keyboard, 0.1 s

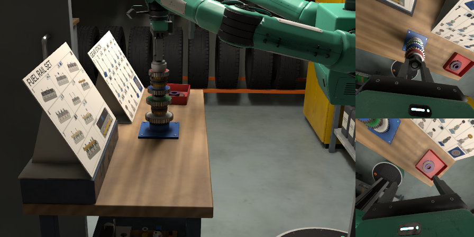R 16 359 1823, 0 100 0, -69 1 73, 99. L -61 382 1565, 0 100 0, -16 0 99, 31. Camera 1540, 0 36 93, 100 -1 0

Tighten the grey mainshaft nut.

L> e12 x31
